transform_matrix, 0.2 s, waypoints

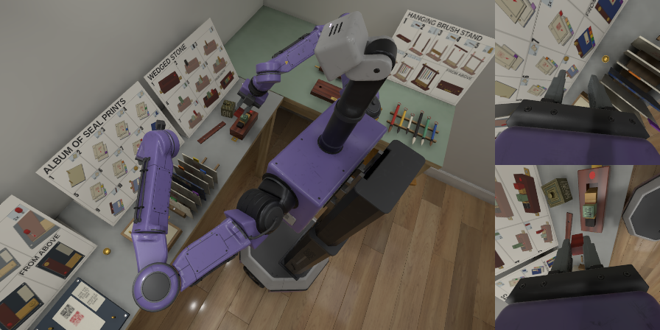R 421 -54 159, 34 19 -92, -87 -32 -38, 24. L 458 342 174, 46 11 -88, -72 -53 -44, 44. Base. Camera -43 462 949, 31 -39 -87, -72 -69 5
right matrix: 0.371 -0.866 0.336 0.421 -0.927 -0.323 0.192 -0.054 -0.057 -0.382 -0.922 0.159; gripper: 0.024
left matrix: 0.517 -0.724 0.456 0.458 -0.841 -0.529 0.113 0.342 0.159 -0.442 -0.883 0.174; gripper: 0.044
base: 0.000 0.000 0.000

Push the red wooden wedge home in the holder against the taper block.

right matrix: 0.290 -0.920 0.262 0.435 -0.957 -0.275 0.096 -0.111 -0.016 -0.279 -0.960 0.147; gripper: 0.000
left matrix: 0.518 -0.724 0.455 0.458 -0.841 -0.529 0.115 0.342 0.158 -0.442 -0.883 0.174
